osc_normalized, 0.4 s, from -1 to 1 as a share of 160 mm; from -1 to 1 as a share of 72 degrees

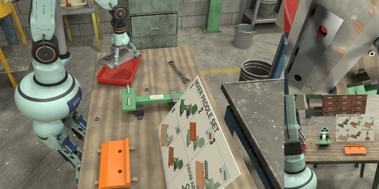R 276 175 139, -2 -1 -100, 85 -52 -2, 142, tips 0 -84 147, 69 44 146, -71 44 146. Base. Camera 683 -879 783, -22 75 -62, 97 24 -4

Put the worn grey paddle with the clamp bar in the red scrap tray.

[-0.087, 0.310, -0.133, 0.010, 0.018, 0.360, -0.91, 0.000, 0.000, 0.000, 0.000, 0.000, 0.000, 0.000, 0.000, 0.000, 0.000, 0.000, 0.000]
